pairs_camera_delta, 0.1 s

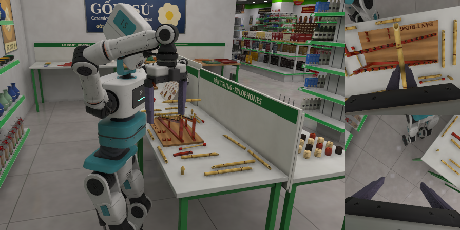R -20 0 926, -2 95 32, 73 -21 65, 128. L 66 -105 1959, -2 95 31, -28 -30 91, 17. Base. Camera 739, 2 -95 -31

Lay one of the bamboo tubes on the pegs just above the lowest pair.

R: position x=+0 y=+0 z=+0 | L: position x=-24 y=-5 z=+57 rotation rx=+0.3 ry=+0.1 rz=-0.1 grip=-16 | base forward=+0 left=+0 turn_left=+0.0
